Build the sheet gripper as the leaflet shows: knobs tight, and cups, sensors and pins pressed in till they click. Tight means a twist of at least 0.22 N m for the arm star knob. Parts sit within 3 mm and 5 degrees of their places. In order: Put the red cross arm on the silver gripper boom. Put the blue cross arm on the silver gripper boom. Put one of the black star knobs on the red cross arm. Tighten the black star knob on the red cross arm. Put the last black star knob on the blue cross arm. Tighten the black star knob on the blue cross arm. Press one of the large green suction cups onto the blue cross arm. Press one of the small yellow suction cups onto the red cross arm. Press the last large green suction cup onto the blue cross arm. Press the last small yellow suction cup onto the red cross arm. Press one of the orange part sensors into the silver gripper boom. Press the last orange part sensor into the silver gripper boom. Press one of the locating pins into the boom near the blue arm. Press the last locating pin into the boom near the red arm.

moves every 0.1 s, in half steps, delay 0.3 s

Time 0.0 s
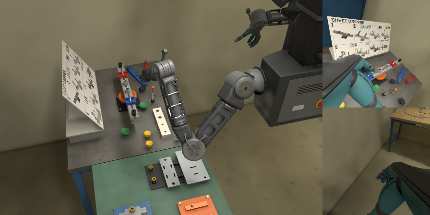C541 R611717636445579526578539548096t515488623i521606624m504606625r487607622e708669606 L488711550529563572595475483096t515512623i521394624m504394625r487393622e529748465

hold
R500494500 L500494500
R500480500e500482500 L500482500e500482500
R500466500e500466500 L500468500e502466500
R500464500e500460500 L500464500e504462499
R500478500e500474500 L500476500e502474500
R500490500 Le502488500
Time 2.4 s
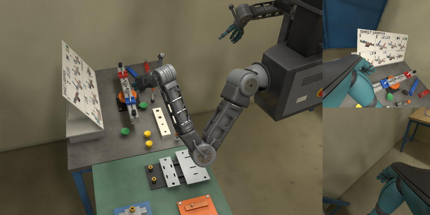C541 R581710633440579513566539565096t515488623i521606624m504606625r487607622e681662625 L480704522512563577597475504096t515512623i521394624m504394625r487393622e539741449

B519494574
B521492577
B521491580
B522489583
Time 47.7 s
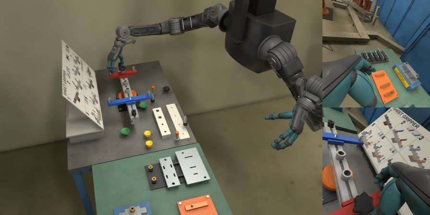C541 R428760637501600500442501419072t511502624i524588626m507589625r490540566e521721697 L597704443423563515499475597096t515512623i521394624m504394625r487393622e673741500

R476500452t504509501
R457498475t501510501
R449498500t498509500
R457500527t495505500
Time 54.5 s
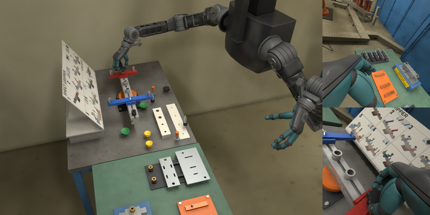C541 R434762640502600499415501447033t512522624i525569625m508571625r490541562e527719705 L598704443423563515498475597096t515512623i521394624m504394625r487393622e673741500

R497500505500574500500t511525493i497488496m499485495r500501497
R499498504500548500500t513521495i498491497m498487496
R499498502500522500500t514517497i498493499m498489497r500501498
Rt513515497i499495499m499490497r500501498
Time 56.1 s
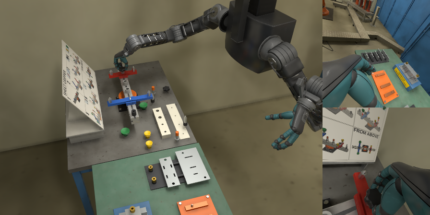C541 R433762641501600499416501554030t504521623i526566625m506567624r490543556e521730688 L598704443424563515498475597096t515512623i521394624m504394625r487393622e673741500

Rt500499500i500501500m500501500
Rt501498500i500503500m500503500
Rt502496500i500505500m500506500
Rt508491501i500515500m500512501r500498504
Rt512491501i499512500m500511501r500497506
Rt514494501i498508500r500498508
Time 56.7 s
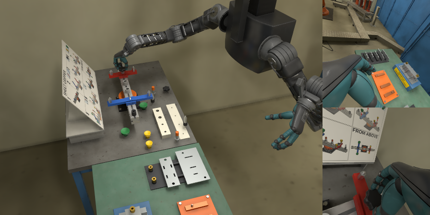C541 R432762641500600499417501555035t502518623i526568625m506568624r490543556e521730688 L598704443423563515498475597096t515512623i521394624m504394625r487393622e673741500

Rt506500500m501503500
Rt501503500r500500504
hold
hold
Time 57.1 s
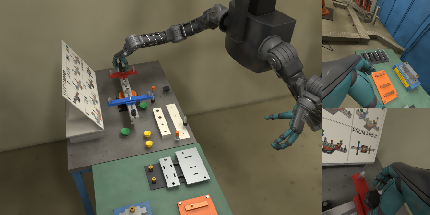C541 R432761641500600499417501555056t515509624i524581625m506580625r490540563e521730688 L598704443423563515498475597096t515512623i521394624m504394625r487393622e673741500

R500480500t500497500i500504500m500504500r500500501
R500462500
R498450500
R500456500
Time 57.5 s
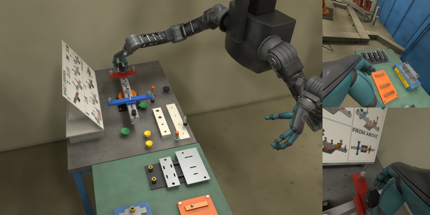C541 R432760641501600499417501555055t515511624i524582625m507581625r490540565e521729688 L598704443423563515498475597096t515512623i521394624m504394625r487393622e673741500

R500472498
hold
R500500500
hold
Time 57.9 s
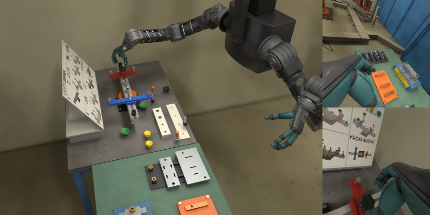C541 R432752641500600499417501555061t515509624i524585625m507584625r490540566e519727688 L598704443423563515498475597096t515512623i521394624m504394625r487393622e673741500

B500501500
B501508499
B504521496
B507535493
B508548491
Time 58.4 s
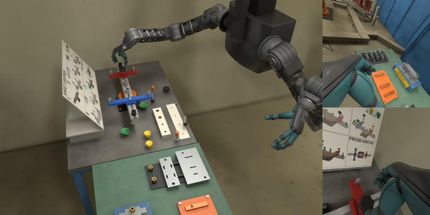C541 R432751641501600499417501555061t515509624i524585625m507584625r490540566e519727687 L598704443423563515499475597096t515512623i521394624m504394625r487393622e673741499

B509557489
B511562488
B510562488
B508558489
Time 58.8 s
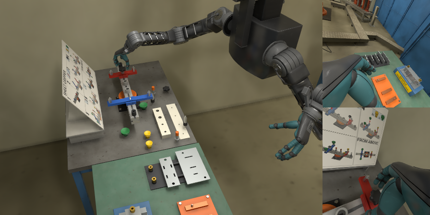C541 R438752627501600499418501557061t515509624i524585625m507584625r490540566e526727671 L599704425424563517501475597096t515512623i521394624m504394625r487393622e675741480

B507549491
B506538493
B503524495
hold
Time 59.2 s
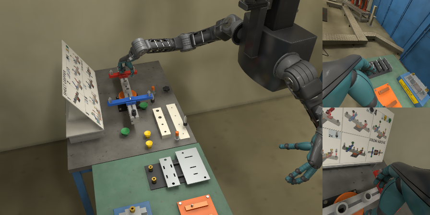C541 R446752608501600499420501560061t515509624i524585625m507584625r490540566e535727650 L600704402425563519504475597096t515512623i521394624m504394625r487393622e678741454

hold
hold
hold
hold
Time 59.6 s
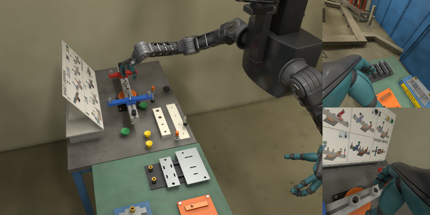C541 R448752604501600499421501561061t515509624i524585625m507584625r490540566e537727645 L600704396425563520505475597096t515512623i521394624m504394625r487393622e678741448

hold
hold
hold
hold
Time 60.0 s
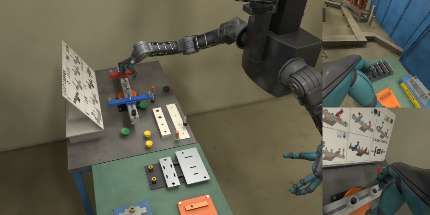C541 R448752605501600499420501561061t515509624i524585625m507584625r490540566e537727646 L600704397425563520505475597096t515512623i521394624m504394625r487393622e678741448

R512488507
R526478516
R550498529500502500500
R570530537500504500500
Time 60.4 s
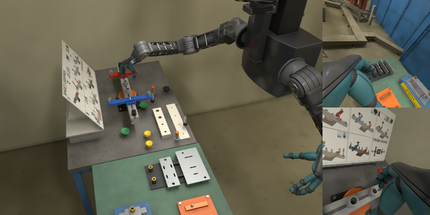C541 R448751605501600499420501561061t515509624i524585625m507584625r490540566e537727646 L600704396425563520505475597096t515512623i521394624m504394625r487393622e678741448

R585558539500508500500
R590568540500510498500
R592570542500512498500e575490566
R595566545500512500500
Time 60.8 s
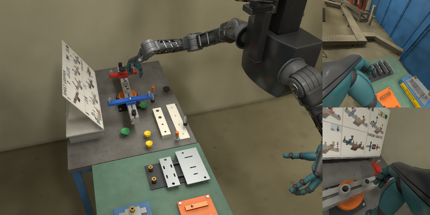C541 R461755612500600499422501563061t515509624i524585625m507584625r490540566e548728657 L600704397425563520505475597096t515512623i521394624m504394625r487393622e678741448

R597564547502512500500
R598562549501512498500
R594560548500512498500
R586556543500510498500
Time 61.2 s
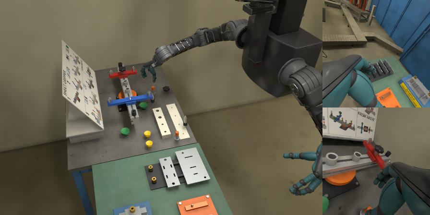C541 R481769622500600499428501570061t515509624i524585625m507584625r490540566e564724671 L600704397425563520505475597096t515512623i521394624m504394625r487393622e678741448

R568550535
R547538524500504500500
R523522511
R507508504
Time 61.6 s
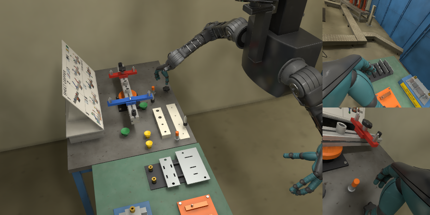C541 R499781631500600499433501574061t515509624i524585625m507584625r490540566e579720678 L600704397425563520505475597096t515512623i521394624m504394625r487393622e678741448

hold
hold
R500518502e493500497
R499534504502502500500
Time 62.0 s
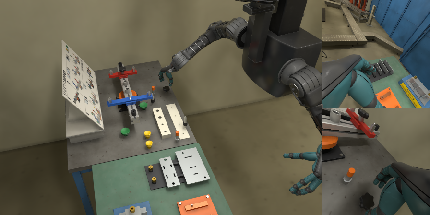C541 R501783633500600498434501575061t515509624i524585625m507584625r490540566e582720679 L600704397425563520505475597096t515512623i521394624m504394625r487393622e678741448

R499544504
R500546502
R500542502
R500534502
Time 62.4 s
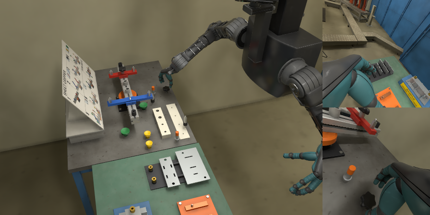C541 R501789634500600499435501576061t515509624i524585625m507584625r490540566e582722678 L600704397425563520505475597096t515512623i521394624m504394625r487393622e678741448

R500518500
hold
R500500500
hold
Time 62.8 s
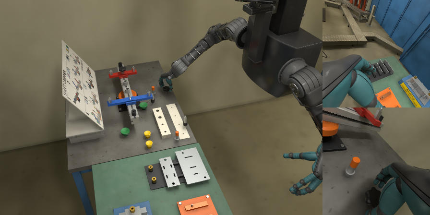C541 R502796634500600499435501576061t515509624i524585625m507584625r490540566e582725677 L600704397425563520505475597096t515512623i521394624m504394625r487393622e678741448

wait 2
Rt500514500i500488500m500488500
hold
Rt500512500i500488500m500488500
Rt501502500i500499500m500498500
Rt501515497i499493499m499493498r500500498
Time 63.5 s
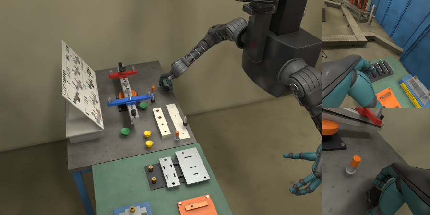C541 R502796634500600499435501576049t515515624i524579625m507578625r490540566e582725677 L600704397425563520505475597096t515512623i521394624m504394625r487393622e678741448

Rt503530491i498486497m499486495r500500497
Rt504538485i498480494m499481492
Rr500500497
Rt504538485i498477494m499479492r500500497
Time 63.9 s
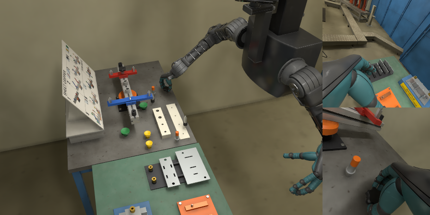C541 R502796634500600499435501576035t515523624i524573625m506572625r490540565e582725677 L600704397425563520505475597096t515512623i521394624m504394625r487393622e678741448

Rt504538484
Rt503537485i497479494r500500497
Rt503534487i498482495m500483494
Rt502529490i498484496m500485495r500501497
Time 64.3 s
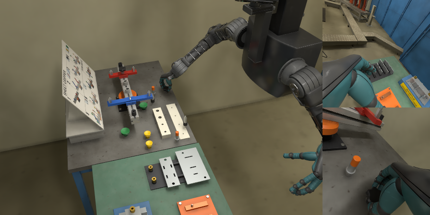C541 R502796634500600499435501576033t515524624i524572625m506571625r490540561e582725677 L600704397425563520505475597096t515512623i521394624m504394625r487393622e678741448

Rt502526492i499486497m500487496
Rt501523493i499487497m500488496r500501498
Rt501521494i499488497m500489496r500501499
R500492498t501520495i499489498m500489497
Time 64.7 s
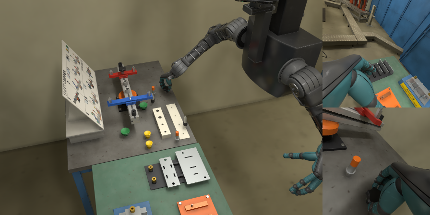C541 R501796634500600499435501576033t515523624i524572625m506571625r490541558e582725677 L600704397425563520505475597096t515512623i521394624m504394625r487393622e678741448

R499474496500496500500t501520495m500490497r500501499
R491456490500490500500t501523493i498488497m500488496r499501499e489472513
R481444480500480498500t502525493e477464514
R473444473500474500500t502526492i498487496m499487495r500501500
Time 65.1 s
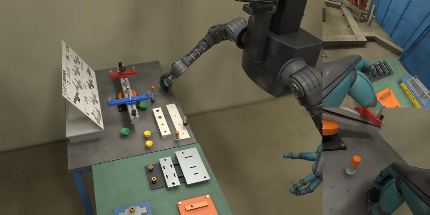C541 R501795633500600499434501575034t515522624i524571626m506571625r490542556e582724677 L600704397425563520505475597096t515512623i521394624m504394625r487393622e678741448

R475456473500476500500t503529491i499485496m499486495
R483474479500484500500t503530490m499485495
R491488490500492500500t504532489i498484496m499484495
Ri498484496
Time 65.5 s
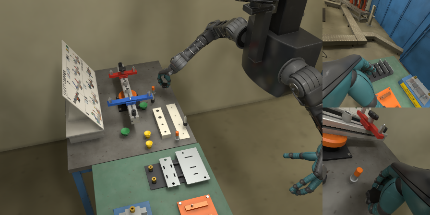C541 R498784629500600499424501565033t514523624i523571625m506571625r490543556e578718679 L600704397425563520505475597096t515512623i521394624m504394625r487393622e678741448

Rm499485495
Rt503530490i499485496
R492490494498496500500t502527491i498486496m500487495
R481474482498488500500t502526493i498487497
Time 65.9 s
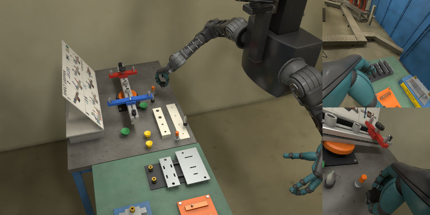C541 R496782627500600499421501561033t514523624i524571625m506571625r490543556e577717679 L600704397425563520505475597096t515512623i521394624m504394625r487393622e678741448

R465456463500474500500t502525493m500488496
R446442445500456500500t502524493
R432432432498442500500i499488497m500489496
R427428425496432501500t502523493
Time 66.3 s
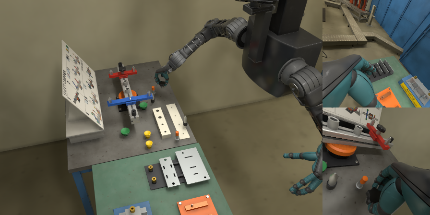C541 R494779625500600499417501556033t514523624i523571625m506571625r490543556e573716679 L600704397425563520505475597096t515512623i521394624m504394625r487393622e678741448

R425428425496424501500t502525493i499487497m500488496
R423430428498422500500t502527492m499487496
R423440426496422501500t503528491i499486496m499486495
R420458416496424501500
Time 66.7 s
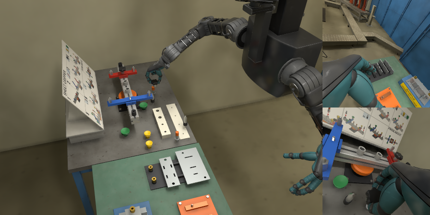C541 R480765610501600498401501517034t514523624i524571625m507571625r490543556e562711677 L600704397425563520505475597096t515512623i521394624m504394625r487393622e678741448

R420476406497428503500t503527492
R423490399497434503500
R433498407497444503500
R449506426499460502500
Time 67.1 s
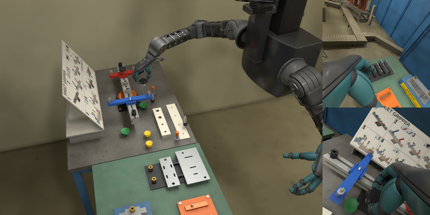C541 R464754594502600497407501462033t514523624i524571625m506571625r490543556e549719665 L600704397425563520505475597096t515512623i521394624m504394625r487393622e678741448

R469508454500476502500
R487506480500490500500
hold
R500500502
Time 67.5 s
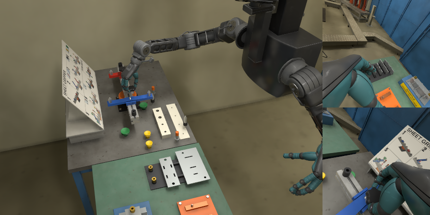C541 R452754576502600497427499432033t514523624i524571625m506571625r490543556e537724648 L600704397425563520505475597096t515512623i521394624m504394625r487393622e678741448

R500500500
R498504500500500502500i498487497m499487496
R498514500505500503500
R500520502
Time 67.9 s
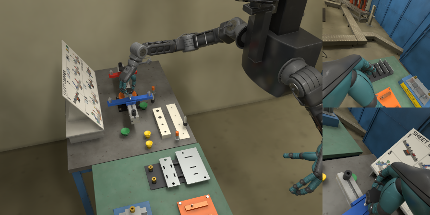C541 R451754574502600497428499430033t514523624i524571625m506571625r490543556e536724647 L600704397425563520505475597096t515512623i521394624m504394625r487393622e678741448

R500518500502500501500
R500516500
R500518500
R500518500
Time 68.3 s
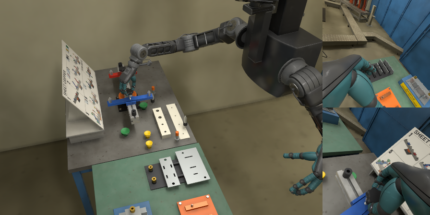C541 R451757575501600499428500430033t514523624i524571625m506571625r490543556e537725647 L600704397425563520505475597096t515512623i521394624m504394625r487393622e678741448

R500512500
Rt503526493
hold
hold
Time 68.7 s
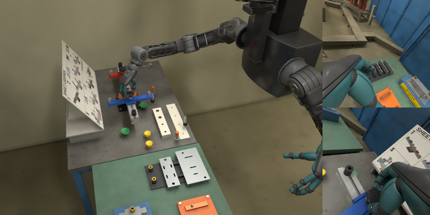C541 R451760575501600499428500430033t515523624i524571625m506571625r490543556e537726647 L600704397425563520505475597096t515512623i521394624m504394625r487393622e678741448

R500504500502524500500
R500502500502548500500t502525493i499488497m500488496
R500502500500562500500
R498502500500558500500
R500502500500538500500
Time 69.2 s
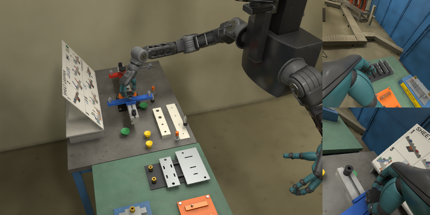C541 R450760575501600500421500438033t515522624i524571625m506571625r490543556e538726647 L600704397425563520505475597096t515512623i521394624m504394625r487393622e678741448

R500502500
hold
hold
Rt502520495i499491498m500491497
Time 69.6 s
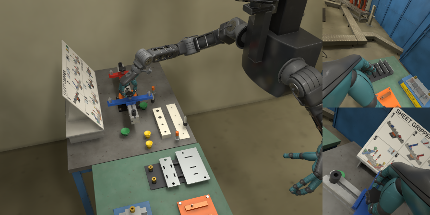C541 R450760575501600499406500467033t514522624i524571625m507571625r490543556e538728645 L600704397425563520505475597096t515512623i521394624m504394625r487393622e678741448

Rt501507499i499497499m500497499
Rt500499500i500501500m500501500
Rt500497500i500503500m500503500
Rt500495500i500505500m500505500
Rt501484500i500517500m500517500r500498504
Ri500514500m500515500r500499505
Rt501490500r500499505
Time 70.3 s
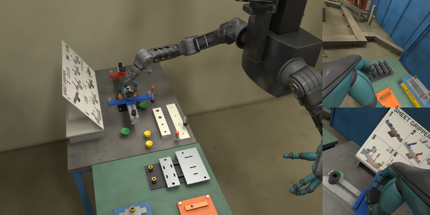C541 R450760575501600499406501467040t514519624i524574625m507574625r490543556e538729645 L600704397425563520505475597096t515512623i521394624m504394625r487393622e678741448

Rm499502500r500499505
Rr500499505
R500500500500496500500r500499504
R500500500500478500500
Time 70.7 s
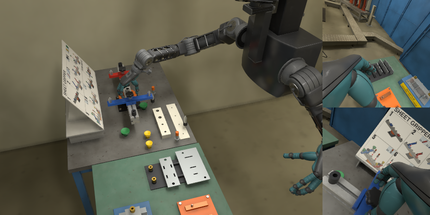C541 R450760575501600499406500467068t515505624i524588625m507589626r490542562e538729645 L600704397425563520505475597096t515512623i521394624m504394625r487393622e678741448

R502498501500456500500
R503496503500442500500
R503496503500440500500
R502498501500444500500
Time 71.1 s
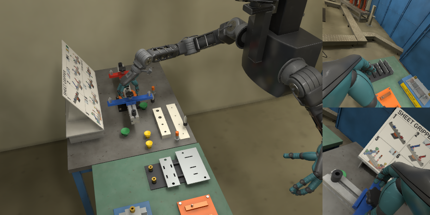C541 R451761575501600500412501453068t515505624i524588625m506588626r490541566e538727647 L600704397425563520505475597096t515512623i521394624m504394625r487393622e678741448

R502498500500450500500
R500500500500470500500
R500500500
R502502500500498498500
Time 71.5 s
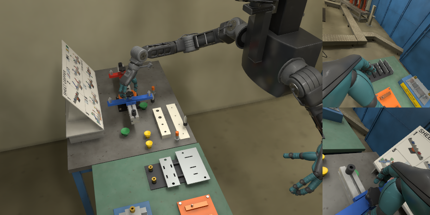C541 R451760575501600500437501422068t515505624i524588625m506588626r490541566e537725647 L600704397425563520505475597096t515512623i521394624m504394625r487393622e678741448

hold
hold
R485500497
R474500494
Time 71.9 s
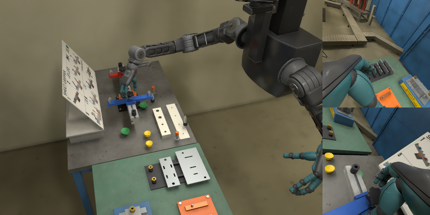C541 R451760575501600500442501419068t515505624i524588625m506588626r490541566e536725647 L600704397425563520505475597096t515512623i521394624m504394625r487393622e678741448

R472500486
R481500480
R506500472
R526500463
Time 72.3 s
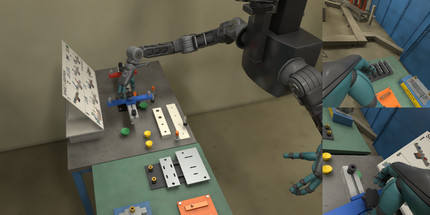C541 R447760573502600500442501419068t515505624i524588625m506588626r490541566e534724643 L600704397425563520505475597096t515512623i521394624m504394625r487393622e678741448

R521500452t502504500
R500500447t503506500
R473500457
R455498476t500509500
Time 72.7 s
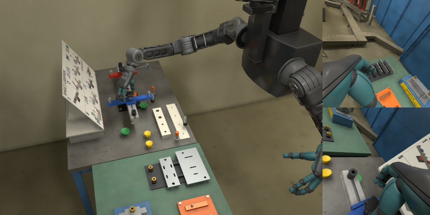C541 R450760567501600500442501419073t514500624i524588625m506588626r490541566e533726640 L600704397425563520505475597096t515512623i521394624m504394625r487393622e678741448

R450498504
R454498530t494505500
R477500549
R501502555t492496500
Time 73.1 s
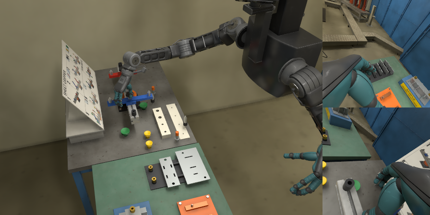C541 R443760561502600500442501419064t521509624i524588625m506588626r490541566e528724632 L600704396425563520505475597096t515512623i521394624m504394625r487393622e679741448

R528506547t495492500
R548506528t498488501
R555506499t503487501
R549504472t507490501
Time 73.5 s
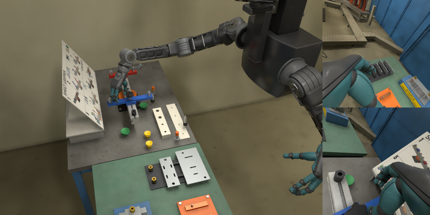C541 R441760570501600500442500419058t510515624i524588625m506588626r490541566e530724636 L600704397425563520505475597096t515512623i521394624m504394625r487393622e678741448

R526502453t509495500
R502502446t509501500
R475500457t507505501
R457498473t503507501
